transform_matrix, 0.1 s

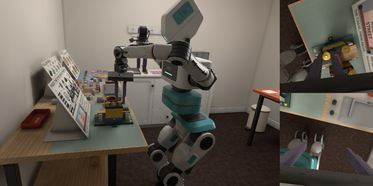R 261 -217 1082, 0 0 -100, 0 -100 0, 128. L 484 136 971, 0 0 -100, 97 -26 0, 25. Base. Camera 676 1054 1327, -30 -90 -31, -95 29 5
right matrix: 1.000 -0.002 0.001 0.261 -0.002 -1.000 0.001 -0.217 0.001 -0.001 -1.000 1.082; gripper: 0.128
left matrix: 0.256 0.967 0.002 0.484 0.967 -0.256 0.002 0.136 0.002 0.001 -1.000 0.971; gripper: 0.025
base: 0.000 0.000 0.000

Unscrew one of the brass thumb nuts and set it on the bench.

right matrix: 1.000 -0.002 0.001 0.261 -0.002 -1.000 0.002 -0.216 0.001 -0.002 -1.000 1.082
left matrix: -0.236 0.972 0.001 0.484 0.972 0.236 0.003 0.136 0.002 0.001 -1.000 0.971; gripper: 0.000
